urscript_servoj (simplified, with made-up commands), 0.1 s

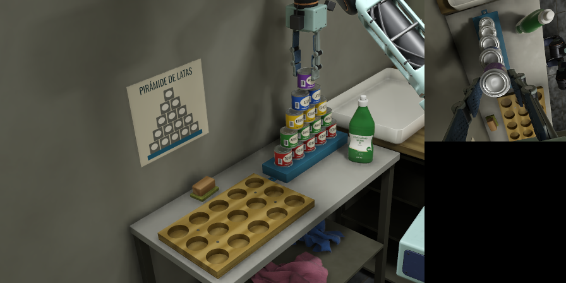R joints 11 47 -42 61 30 82 50, 554 -317 283, 1 1 -100, -99 12 0, 49. Torso joints 329. Camera -126 871 795, 59 -66 -47, -78 -62 -9
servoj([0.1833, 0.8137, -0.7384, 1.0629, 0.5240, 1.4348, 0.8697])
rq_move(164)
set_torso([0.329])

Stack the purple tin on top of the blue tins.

servoj([0.1758, 0.8203, -0.7391, 1.0762, 0.5191, 1.4171, 0.8710])
rq_move(180)
